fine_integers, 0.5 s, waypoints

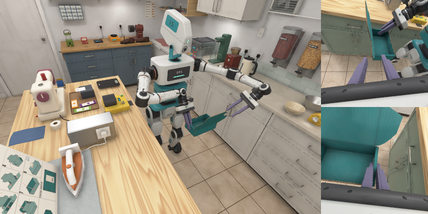R 470 -79 62, 61 1 -79, 2 -100 0, 9. L 558 183 177, -22 -71 -67, -94 -1 33, 45. Base. Camera 1125 -693 874, -70 39 -59, 46 89 4
46979,-7934,6175,-29656,-298,-10183,873,55792,18297,17708,17762,-15204,4128,4477,0,0,0

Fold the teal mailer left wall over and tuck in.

46962,-8101,6173,-29641,-291,-10182,0,55826,18123,17670,17774,-15209,4125,4477,23,0,-2583
